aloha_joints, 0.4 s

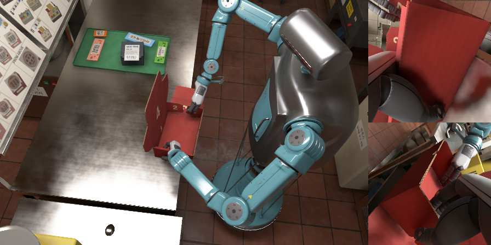R joints 103 37 -145 115 155 16 -94, 414 -114 911, 34 5 -94, 13 99 10, 16, tips 15 31 124, 21 62 125, 4 63 125. L joints 47 42 -68 92 75 -33 -73, 507 131 878, 56 -6 -83, 11 99 0, 8, tips 15 -31 124, 21 -55 126, 4 -54 126. Torso joints 383. Base. Camera 407 751 2115, 2 -54 -84, -99 -11 4
[0.819, 0.740, -1.182, 1.611, 1.303, -0.582, -1.280, 0.09, 0.015, -0.031, 0.124, 0.021, -0.055, 0.126, 0.004, -0.054, 0.126, 1.803, 0.638, -2.534, 2.013, 2.698, 0.276, -1.642, 0.17, 0.015, 0.031, 0.124, 0.021, 0.062, 0.125, 0.004, 0.063, 0.125, 0.383, 0.000, 0.000, 0.000]

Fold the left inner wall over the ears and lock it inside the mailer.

[0.819, 0.739, -1.181, 1.610, 1.304, -0.582, -1.281, 0.00, 0.016, -0.048, 0.119, 0.020, -0.045, 0.121, 0.005, -0.048, 0.123, 1.722, 0.643, -2.501, 1.967, 2.643, 0.285, -1.638, 0.17, 0.015, 0.031, 0.124, 0.021, 0.062, 0.125, 0.004, 0.063, 0.125, 0.383, 0.000, 0.000, 0.000]
